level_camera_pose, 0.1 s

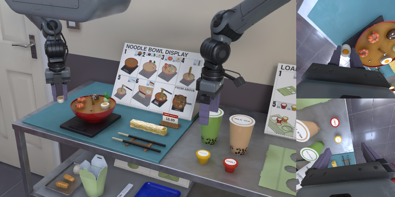R 199 478 962, 0 100 0, -46 0 -89, 94. L -356 559 1270, 0 100 1, 98 -1 21, 30. Base. Camera 1556, 0 40 91, 100 -1 0
R550619491500600500454500411094 L411640568500600501598499521030 B500500500

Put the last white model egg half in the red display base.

L417637566501600501598499479000
